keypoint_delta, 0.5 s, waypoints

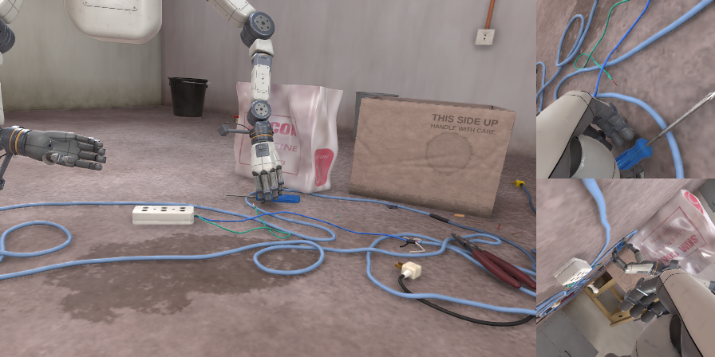R -380 207 788, 83 -3 -56, 54 28 79, 50, tips 15 14 124, 21 79 125, 4 79 125, -12 80 122, -27 82 109. L 12 311 965, 21 97 14, -3 -14 99, 29, tips 15 -25 124, 21 -69 125, 4 -68 125, -13 -68 121, -27 -71 109. Camera 329, 2 26 96, 100 -7 0

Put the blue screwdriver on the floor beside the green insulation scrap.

R500500500502502504497499496t500500500i500500500m500500500r500500500 L500503502501500491501498513t500495500i500504500m500509500r500509500l500509500
